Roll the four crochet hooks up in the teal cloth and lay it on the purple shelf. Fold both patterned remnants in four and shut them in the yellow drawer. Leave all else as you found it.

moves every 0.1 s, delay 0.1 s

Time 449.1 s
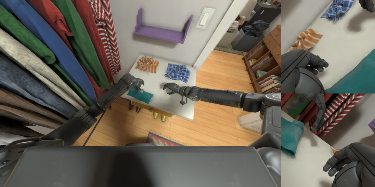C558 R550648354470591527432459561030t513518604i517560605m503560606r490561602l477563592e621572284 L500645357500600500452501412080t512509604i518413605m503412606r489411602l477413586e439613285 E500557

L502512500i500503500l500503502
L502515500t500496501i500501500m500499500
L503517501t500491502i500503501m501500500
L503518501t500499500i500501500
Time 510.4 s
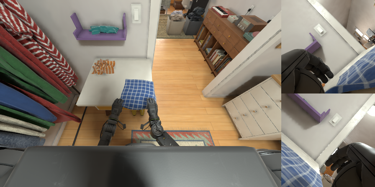C558 R514652328492569572493428569056t513505605i518573606m503574606r489574602l477574592e568626225 L466658331513564576489577437028t513482604i517442605m503441605r490441602l477425591e446625215 E500557

R504511495499500500500 L500503498t500496500i500504500m500505500r500505500
R504511496499500499500 L500503498t499496500i500504500m500505500r500505500
R504511497 L500504497t499496500i500504500m500505500r500505500
R504511496499500500500 L500504497t500496500i500504500m500505500r500505500
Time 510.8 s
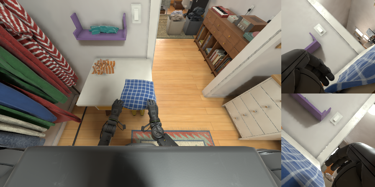C558 R515656326492570571492429570056t513505605i518573606m503574606r489574602l477574592e570626224 L465659331513564576489577437017t513477604i517447605m503448605r490448602l477425591e446625214 E500557

R504511496499500500500 L500504497t500496500i500504500m500506500r500505500
R504511496 L500504497t500496500i500504500m500506500r500505500
R504511496499500500500 Lt500496500i500504500m500506500r500505500
R504511496 L499503498t500496500i500504500m500506499r500505500
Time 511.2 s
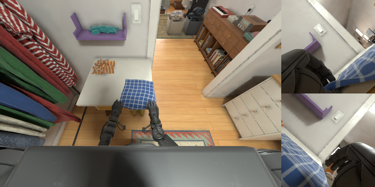C558 R516659325492571570492429570056t513505605i518573606m503574606r489574602l477574592e571626224 L465660330513564576489577437008t513473604i517451605m503454606r490453602l477425591e446625214 E500557

R504509497499500500500 L499503498t500496500i500505500m500506499r500505500
R503507497 L500503498t500496500i500505500m500505500r500505500
R502505498 Lt500495500i500505499r500504500
Lt500494500i500506499
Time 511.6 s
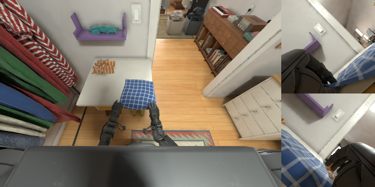C558 R517662324492571569492430571056t513505605i518573606m503574606r489574602l477574592e572625224 L465661329513564576489577437000t513470605i518456606m503460606r490459602l477425591e446625214 E500557

L500501499t500493499
Lt500494498i500502499m501503498l500501500
Lt501488496i499505498m501504497
Lt501484494i499507497m501505497l500502500
Lt501484494i499508497m501506497
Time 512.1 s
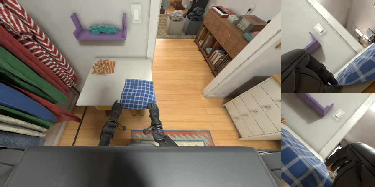C558 R517662323492572569492430571056t513505605i518573606m503574606r489574602l477574592e572625224 L465661329513564576489577437000t513469605i518457605m503460606r490462602l477426591e446625214 E500557

Ll500502500
hold
Ll500501500
R502502501 Ll500502500
R504503504501501500500
R509505507503502500500
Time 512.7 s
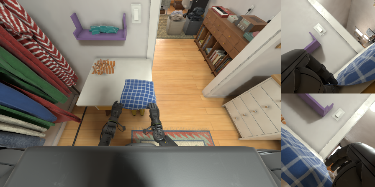C558 R518662324492572569492430571056t513505605i518573606m503574606r489574602l477574592e572625224 L465661329513564576489577437000t513469605i518457606m504460606r490462602l477429592e446625214 E500557

R513507511504503500500 Ll500501500
R512510511504503500500 Ll500501500
R508512508 Ll500501500
R503513505 Ll500501500
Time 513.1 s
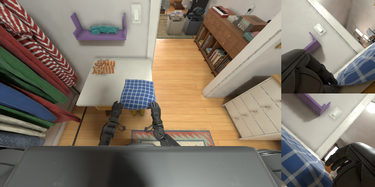C558 R521664327494569572494428569056t513505605i518573606m503574606r489574602l477574592e573626227 L465661329513564576489577437000t513469605i518457606m504460606r490462602l477431592e446625214 E500557

R501513504 Ll500502500
R500510506
R500506509
R500503511 Ll500502500
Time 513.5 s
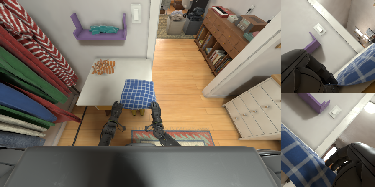C558 R522668329494568573495427568056t513505605i518573606m503574606r489574602l477574592e572626230 L465661329513564576489577437000t513469605i518457606m504460606r490462602l477433591e446625214 E500557

R501502512
R501502512
R501501512m501500499 Ll500501500
R500501511m501499499 Ll500501500
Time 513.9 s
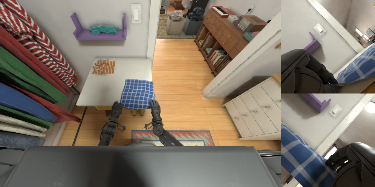C558 R522668333494568573494427568057t513505605i518574606m503574606r489574602l477574592e571627233 L465661329513564576489577437000t513469605i518457606m504460606r490462602l477434591e446625214 E500557

R500501509i500500499
R500501506 Ll500502500
hold
Rm499500501
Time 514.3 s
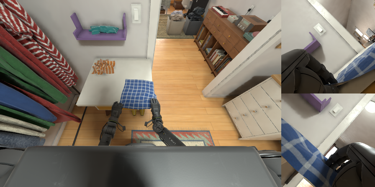C558 R522668337494568573495427568056t513505605i518574605m504573605r489574602l477574592e571628236 L465661329513564576489577437000t513469605i518457606m504460606r490462602l477436591e446625214 E500557

Ri500500501 Ll500501500
Ll500501500
hold
Ll500501500
Ll500501500
R500501499
R500499498501500501500m501500499 Ll500501500
R499496496502500501500
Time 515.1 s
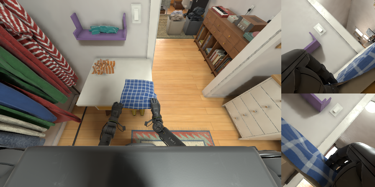C558 R522668337494568573494427568056t513505605i518574606m503574606r489574602l477574592e570628236 L465661329513564576489577437000t513469605i518457606m504460606r490462602l477438591e446625214 E500557

R499493495
R499490496502500500500 Ll500501500
R500488498503500500500
R500487498503500500500
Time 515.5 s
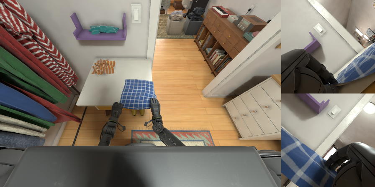C558 R521665336494567574495425566056t513505605i518574606m504574605r489574602l477574592e571627234 L465661329513564576489577437000t513469605i518457606m504460606r490462602l477439591e446625214 E500557

R500487498503500500500m499500501 Ll500501500
R500486498
R501486498
R500488497
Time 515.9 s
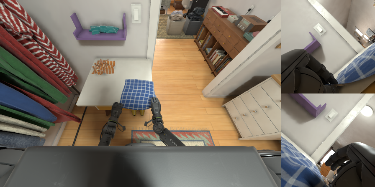C558 R521660335494565576495424564057t513505605i518574606m503574606r489574602l477574592e572627232 L465661329513564576489577437000t513469605i518457606m504460606r490462602l476440591e446625214 E500557

R500492497
hold
hold
hold
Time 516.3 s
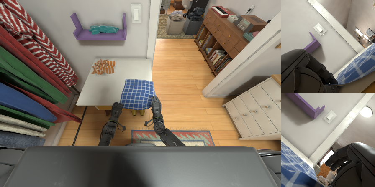C558 R521657335494564576495424564056t513505605i518574606m503574606r489574602l477574592e572627231 L465661329513564576489577437000t513469605i518457606m504460606r490462602l476440591e446625214 E500557

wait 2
R501501499t500505500i500497500m500495500r500495500l500497500
R501502498l500497500
Rt500505500i500497500m500495500r500495500l500498499
R500503497t500504500i500496500m500494500r500495500l499501499
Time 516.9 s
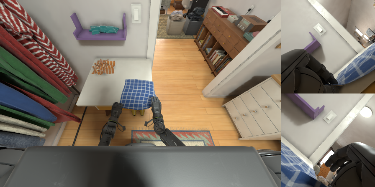C558 R521657334494564576495423564050t513508605i518572606m503570606r489570602l478570593e572627231 L465661329513564576489577437000t513469605i518457606m504460606r490462602l476440591e446625214 E500557

R500504497t500504500m500494500r500495500l499502498
R500504496t500504500i500496500m500494500r500495500l499503499
R501504496t500504500i500495500m500494500r500495500l499506498
R501504496t500504500i500495500m500494500r500495500
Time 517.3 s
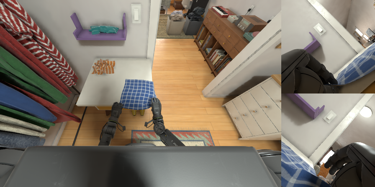C558 R521657334494564576495423564040t513512605i518568606m503563606r489565602l477570593e573626231 L465661329513564576489577437000t513469605i518457606m504460606r490462602l476440591e446625214 E500557

R500504497t500504500i500494500m500494500r500495500
R500504497t500504500i500494500m500494500r500495500
R500504497t500504500i500493500m500494500r500495500
R500504496t500504500i500493500m500494500r500495500
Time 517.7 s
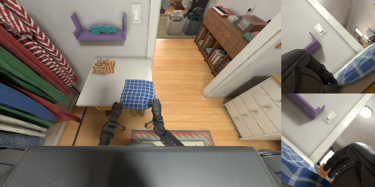C558 R521658333494564576495423564029t513517605i518561606m503556606r489559602l476575591e573626230 L465661329513564576489577437000t513469605i518457606m504460606r490462602l476440591e446625214 E500557

R501504496t500504500i500493500m500494500r500495500
R501504496t500504500i500493500m500494500r500495500
R501504497t500505500i500493500m500494500r500495500
R500504497t500505500i500493500m500493500r500495500
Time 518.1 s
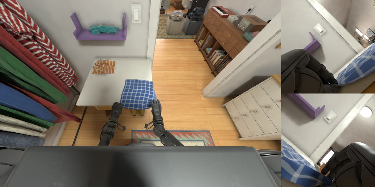C558 R522659331494564576495423564016t513521605i518552606m503549606r489552602l476575591e573626230 L465661329513564576489577437000t513469605i518457606m504460606r490462602l476440591e446625214 E500557

R500504497t500505500i500493499m500493499r500495500
R500504496t499505500i500493499m500493499r500495500
Rt499505500i500494499r500494500
R501503497t500505500i500495499r500494500
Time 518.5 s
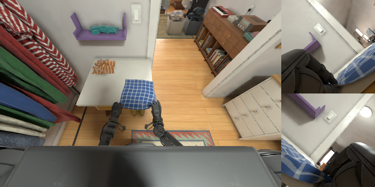C558 R522660331494564576495423564002t513527605i518544605m503540605r489546602l476575591e573626230 L465661329513564576489577437000t513469605i518457606m504460606r490462602l476440591e446625214 E500557

R501503497t500506500i500496499r500494500
Rt500507499
R500502498t500505498i500498499m501498499l500499500
R500502499t501510497i499495498m501496498
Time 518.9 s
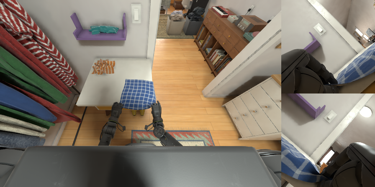C558 R522661330494564576495423564000t513529606i518542605m503540606r489540603l476575591e574626229 L465661329513564576489577437000t513469605i518457606m504460606r490462602l476440591e446625214 E500557

Rt501514495i499492497m501495497l500498501
Rt501516494i499491496m501494497l500498501
hold
Rl501500500
